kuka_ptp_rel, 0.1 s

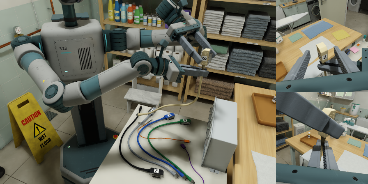R joints 81 -18 -61 71 -107 39 -3, 568 475 427, 10 97 -23, 99 -10 0, 8. L joints 96 73 -53 132 59 -101 -117, 567 468 494, 84 30 -46, 34 -94 0, 70. Torso joints 704. Camera 1144 30 821, -77 24 -59, 29 96 1

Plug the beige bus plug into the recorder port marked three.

R: GRIP(0.0)
